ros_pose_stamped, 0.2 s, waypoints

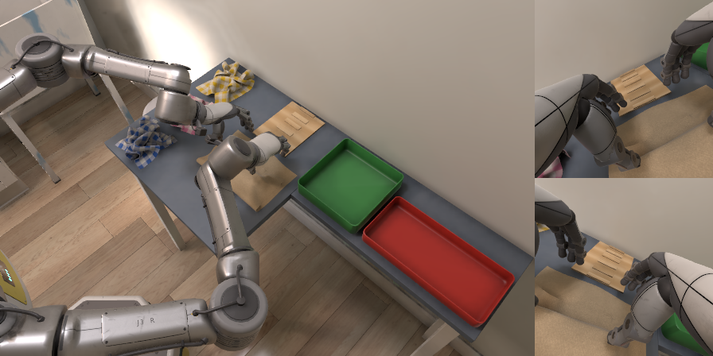R 755 -119 63, 11 20 -97, 99 -2 11, 77, tips 11 5 134, 25 98 135, 7 98 136, -11 98 131. L 754 -7 62, 11 -21 -97, -99 -2 -11, 79, tips 11 -3 134, 25 -98 136, 7 -99 135, -11 -99 131. Base. Camera 336 -660 968, 35 44 -83, 72 -69 -7
right_pose: {position: {x: 0.7547, y: -0.1185, z: 0.0627}, orientation: {x: -0.706, y: -0.698, z: -0.113, w: 0.033}}
right_gripper: {position: 0.0769}
right_thumb: {thumb_x: 0.0110, thumb_y: 0.0045, thumb_z: 0.1343}
right_index: {index_x: 0.0252, index_y: 0.0977, index_z: 0.1355}
right_middle: {middle_x: 0.0066, middle_y: 0.0976, middle_z: 0.1356}
right_ring: {ring_x: -0.0115, ring_y: 0.0982, ring_z: 0.1314}
left_pose: {position: {x: 0.7538, y: -0.0071, z: 0.0615}, orientation: {x: 0.706, y: -0.698, z: 0.113, w: 0.034}}
left_gripper: {position: 0.0789}
left_thumb: {thumb_x: 0.0109, thumb_y: -0.0034, thumb_z: 0.1337}
left_index: {index_x: 0.0249, index_y: -0.0985, index_z: 0.1356}
left_middle: {middle_x: 0.0070, middle_y: -0.0985, middle_z: 0.1353}
left_ring: {ring_x: -0.0115, ring_y: -0.0992, ring_z: 0.1315}
base: {forward: 0.0000, left: 0.0000, turn_left: 0.000}

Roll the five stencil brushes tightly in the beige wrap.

right_pose: {position: {x: 0.7374, y: -0.1177, z: 0.0636}, orientation: {x: -0.704, y: -0.701, z: -0.105, w: 0.041}}
right_gripper: {position: 0.0844}
right_thumb: {thumb_x: 0.0100, thumb_y: -0.0005, thumb_z: 0.1343}
right_index: {index_x: 0.0252, index_y: 0.1027, index_z: 0.1355}
right_middle: {middle_x: 0.0066, middle_y: 0.1026, middle_z: 0.1356}
right_ring: {ring_x: -0.0115, ring_y: 0.1032, ring_z: 0.1314}
left_pose: {position: {x: 0.7374, y: -0.0076, z: 0.0635}, orientation: {x: 0.707, y: -0.698, z: 0.109, w: 0.036}}
left_gripper: {position: 0.0844}
left_thumb: {thumb_x: 0.0099, thumb_y: 0.0006, thumb_z: 0.1337}
left_index: {index_x: 0.0249, index_y: -0.1025, index_z: 0.1356}
left_middle: {middle_x: 0.0060, middle_y: -0.1025, middle_z: 0.1353}
left_ring: {ring_x: -0.0115, ring_y: -0.1032, ring_z: 0.1315}
